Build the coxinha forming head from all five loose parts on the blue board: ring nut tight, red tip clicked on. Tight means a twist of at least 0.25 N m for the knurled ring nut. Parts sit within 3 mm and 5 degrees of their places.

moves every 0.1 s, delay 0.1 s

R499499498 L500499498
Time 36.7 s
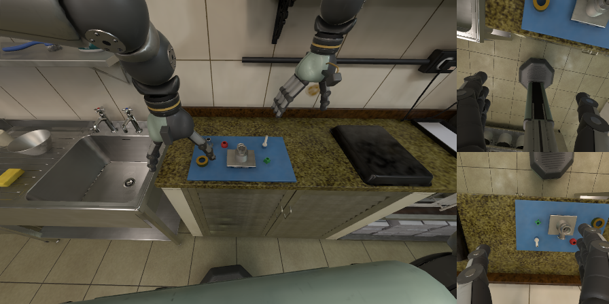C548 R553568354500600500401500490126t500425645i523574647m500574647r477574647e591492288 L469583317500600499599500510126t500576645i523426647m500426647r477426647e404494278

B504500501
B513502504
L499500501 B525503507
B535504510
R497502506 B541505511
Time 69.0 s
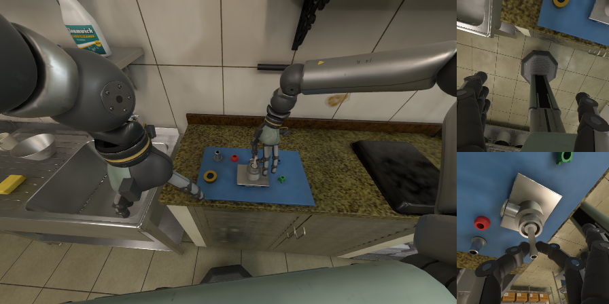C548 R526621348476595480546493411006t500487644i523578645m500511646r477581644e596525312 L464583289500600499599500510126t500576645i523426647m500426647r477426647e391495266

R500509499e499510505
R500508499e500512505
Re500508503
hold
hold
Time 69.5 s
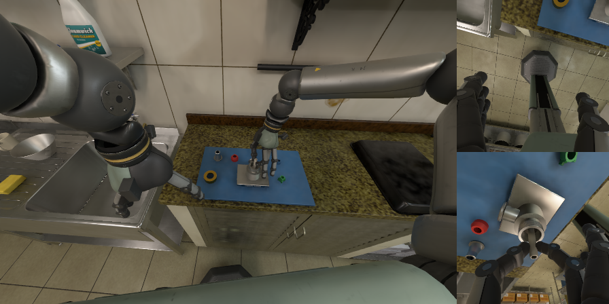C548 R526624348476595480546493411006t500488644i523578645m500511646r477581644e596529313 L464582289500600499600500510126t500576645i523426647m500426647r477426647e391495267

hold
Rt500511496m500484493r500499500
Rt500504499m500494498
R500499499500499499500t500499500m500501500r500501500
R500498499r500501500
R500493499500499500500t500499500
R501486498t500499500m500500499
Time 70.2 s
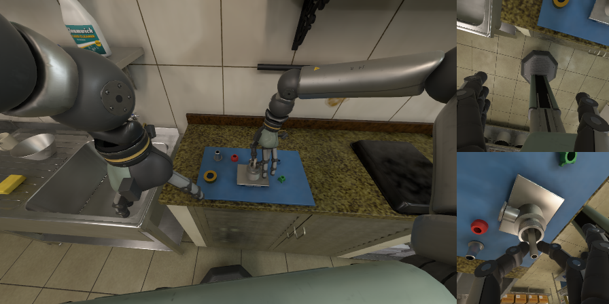C548 R526623348476595480547493412010t500486645i523578645m500513646r477581644e596528313 L464582289500600499599500510126t500576645i523426647m500426647r477426647e391495266

R507477497502499498500t500497500m500502500
R515473495503497495500t500492500i500508496m500507500r500507496
R526487494504496493500t500489500i500514492m500511500r500511493
R534506492505495492500t500488500i500514492m500512500r500512492
R537520492505496492500i500513491r500512492e515509495
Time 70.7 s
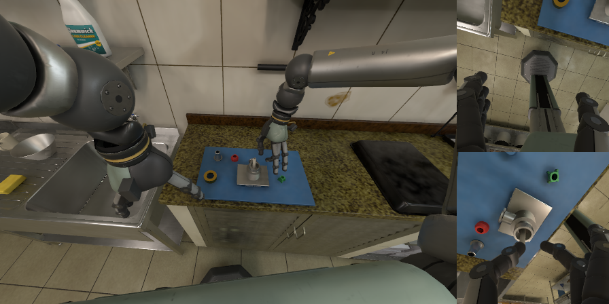C547 R537617347486598485551494414028t500476645i523590639m500522646r477590639e600522309 L464582289500600499600500510126t500576645i523426647m500426647r477426647e391495267

R536525493505496492500i500512491r500511491e515514497
R533529494505496493500r500509493
R530529494505496493500i500506495
R524527494504497494500
R517523495503497495500e508518502
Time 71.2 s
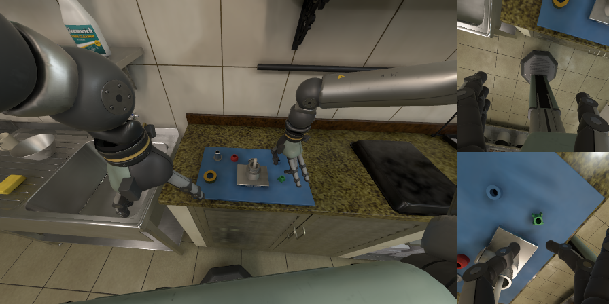C548 R554632344499600493556495417038t500471645i523602630m500527646r477602630e607529306 L464582289500600499599500510126t500576645i523426647m500426647r477426647e391495266

R510517496503498496500r500501499e505517503
R505511497
R501505498
Rr500501499
hold
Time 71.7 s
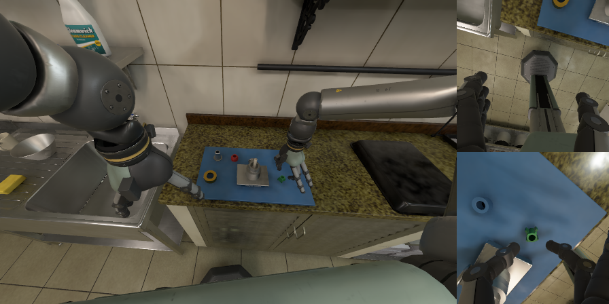C548 R557638343503600495557495418038t500471645i523602629m500527646r477601631e609534307 L464582289500600499599500510126t500576645i523426647m500426647r477426647e391495266

Rr500502498
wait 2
R500505499500499499500t500503500m500497500
R500511499500498499500t500504500m500496500r500502498
R500515498501498500500t500504500
R500515498m500497500r500501499
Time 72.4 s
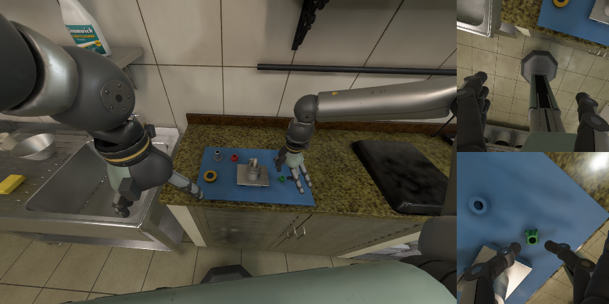C548 R557642343503600496559495419032t500474645i523602629m500524646r477601631e608536308 L464582289500600499600500510126t500576645i523426647m500426647r477426647e391495266

R500512498500499500500t500507498i500497503m500489497r500499500
R500509498t500500501i500500499m500500501r500502498
Rt500506499i500499501m500493498r500502498e500507502
R500501499t500498501i500502498m500504502
Rr500504496
